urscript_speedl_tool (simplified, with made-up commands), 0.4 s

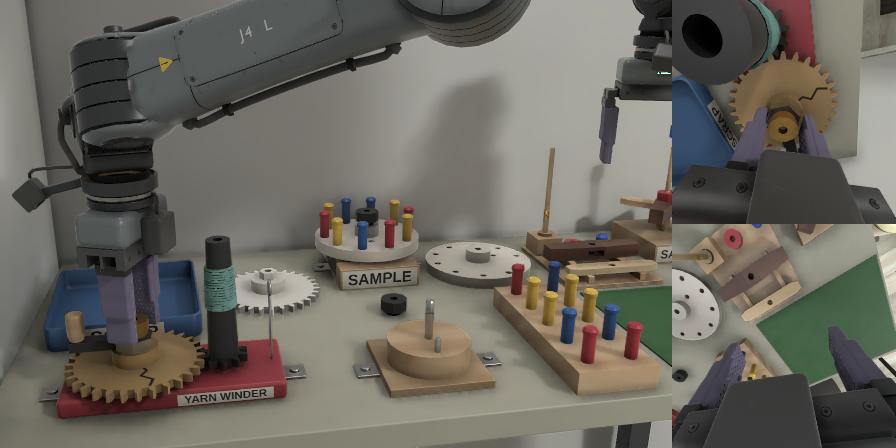R 409 204 927, 0 100 0, 98 0 -18, 94. L -203 314 657, 0 100 0, -22 0 -98, 38. Base. Camera 388, 0 31 95, 100 0 0

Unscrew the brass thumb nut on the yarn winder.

right: speedl(in_tool([0.000, 0.000, 0.000, 0.00, 0.00, 0.00]), a=5)
right: rq_move(0)
left: speedl(in_tool([-0.001, 0.001, -0.002, 0.01, 0.00, 0.00]), a=5)
left: rq_move(255)
set_base([0.000, 0.000, 0.000])
